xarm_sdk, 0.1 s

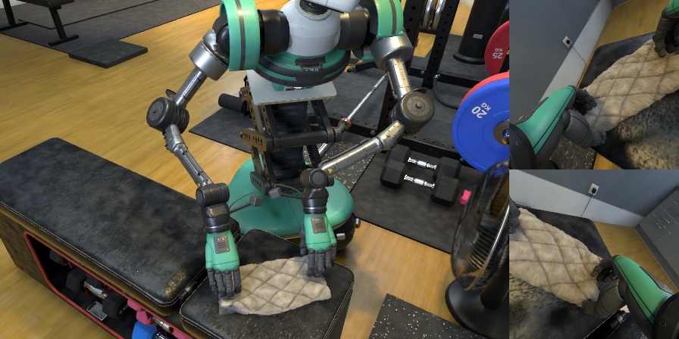R 568 -311 480, -2 7 -100, 100 -4 -2, 50, tips 15 13 124, 21 79 125, 4 77 125, -12 80 122, -28 83 109. L 557 -112 481, -3 -7 -100, -100 3 3, 53, tips 15 -13 124, 21 -81 125, 4 -82 126, -13 -81 121, -28 -83 109. Camera 1169 -402 1268, -78 19 -59, 23 97 1
right.set_servo_cartesian([568.3, -311.3, 479.9, -178.7, -4.0, 87.9])
right.set_gripper_position(446)
right.move_thumb(14.9, 12.9, 124.5)
right.move_index(21.0, 79.3, 125.3)
right.move_middle(3.8, 77.2, 124.8)
right.move_ring(-12.4, 80.3, 121.7)
right.move_little(-27.8, 83.0, 109.5)
left.set_servo_cartesian([557.3, -112.0, 481.1, 178.4, -4.0, -91.6])
left.set_gripper_position(469)
left.move_thumb(15.0, -13.4, 124.2)
left.move_index(20.7, -80.9, 125.4)
left.move_middle(4.1, -81.7, 126.0)
left.move_ring(-12.8, -80.9, 121.3)
left.move_little(-27.7, -82.7, 109.1)

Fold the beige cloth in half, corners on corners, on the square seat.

right.set_servo_cartesian([569.7, -311.5, 479.5, -178.7, -4.0, 87.9])
right.set_gripper_position(479)
right.move_thumb(15.0, 13.0, 124.5)
right.move_index(21.0, 81.5, 125.3)
right.move_middle(3.7, 82.6, 125.8)
right.move_ring(-12.4, 81.2, 121.8)
right.move_little(-27.7, 82.5, 109.4)
left.set_servo_cartesian([556.3, -112.2, 479.1, 178.0, -4.0, -91.6])
left.set_gripper_position(444)
left.move_thumb(14.8, -13.6, 124.2)
left.move_index(21.1, -80.0, 125.3)
left.move_middle(4.1, -78.4, 126.0)
left.move_ring(-12.7, -80.2, 121.3)
left.move_little(-27.7, -82.2, 109.0)
